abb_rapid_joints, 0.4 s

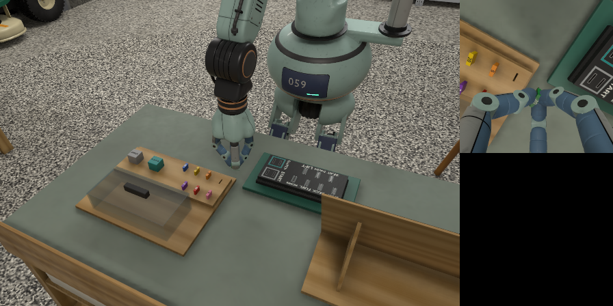R joints 5 39 103 1 30 -94, 482 -42 827, 1 0 -100, 3 100 0, 0, tips 0 -8 144, 5 6 144, -5 6 144. Torso joints 281. Base. Camera 1005 218 1354, -68 -35 -65, -43 90 -4
MoveAbsJ [4.6,39.0,103.1,0.8,29.8,-93.7], vmax, fine, tool0;
g_MoveTo 0.0;
Set_thumb [0.0,-7.8,143.8];
Set_index [4.7,5.9,143.6];
Set_middle [-4.6,6.1,143.7];
Set_torso [281.3];
Set_base [0.0,0.0,0.0];

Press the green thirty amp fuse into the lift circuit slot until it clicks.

MoveAbsJ [-4.4,34.1,111.8,-2.6,26.0,-82.3], vmax, fine, tool0;
g_MoveTo 54.4;
Set_thumb [0.0,27.8,112.1];
Set_index [-33.9,-19.5,91.1];
Set_middle [33.9,-19.1,92.3];
Set_base [-0.1,0.1,0.0];
